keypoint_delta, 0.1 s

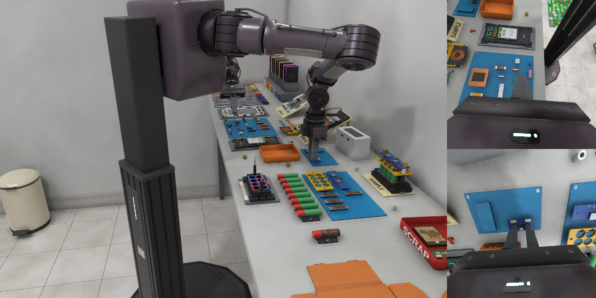R 294 518 1145, 0 100 0, 11 0 -99, 17. L 33 458 1505, 7 73 -68, -99 0 -10, 0. Base. Camera 1391, -1 39 92, 100 3 0

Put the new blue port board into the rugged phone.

R500501500502499483498499517 L500500500 B500500500
